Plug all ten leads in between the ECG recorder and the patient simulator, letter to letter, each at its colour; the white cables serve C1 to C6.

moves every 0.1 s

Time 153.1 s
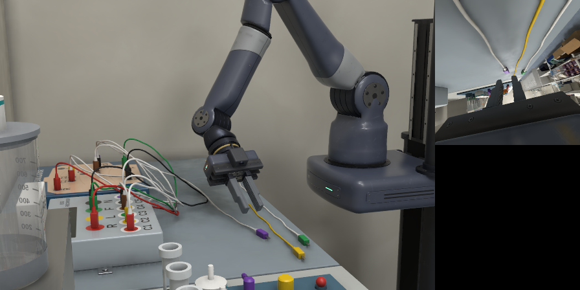C511 R518583502534562429590500543021e530469557

hold
hold
hold
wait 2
R500499502
hold
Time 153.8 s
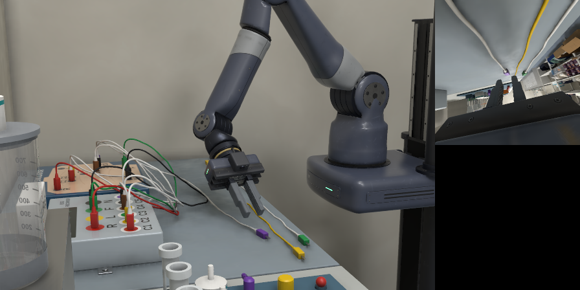C511 R518584501533562429591500542021e530470556

hold
hold
R503505494500499500500
R506510487500498500500
R508513485500498500500
R507513487
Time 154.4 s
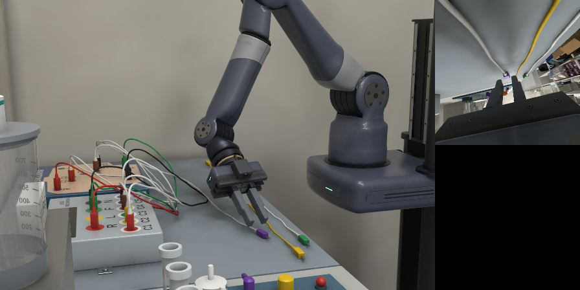C511 R520588497535562430590500545021e529473552

R505510491500499501500
R503506495
R502503499500500500500
hold
R501500501
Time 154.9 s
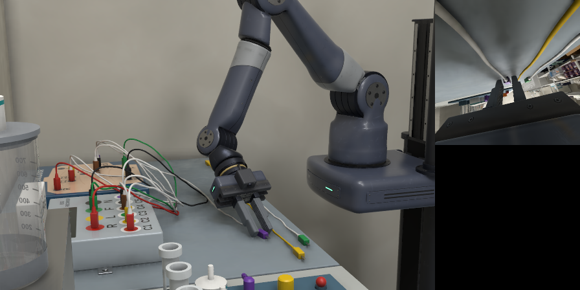C511 R521591494535562430589500545021e528475549

R501500501500500500479
hold
hold
hold
hold
hold
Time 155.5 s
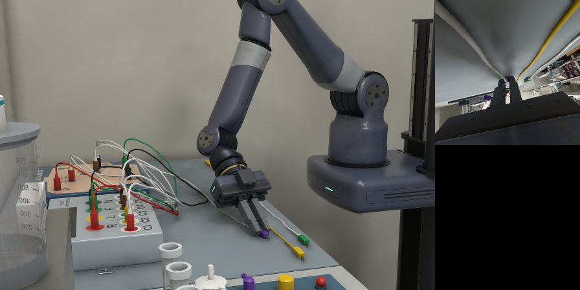C511 R522591494536562430589500545011e528475549

R495489504
R489478507501500501500
R484467510504497506500
R481460512508493511500
R478455513512491515500
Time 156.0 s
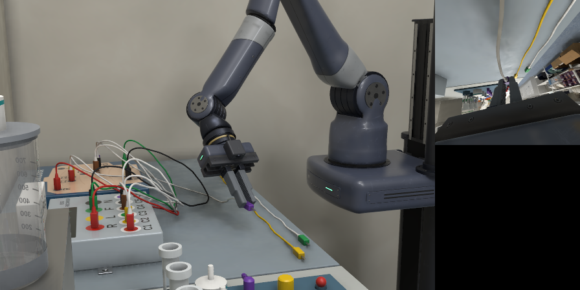C511 R514575498532572438586506551011e536465555

R475453513515490518500
R470454514516489520500
R467458514515489520500
R463463514515489520500
R460469515515489520500
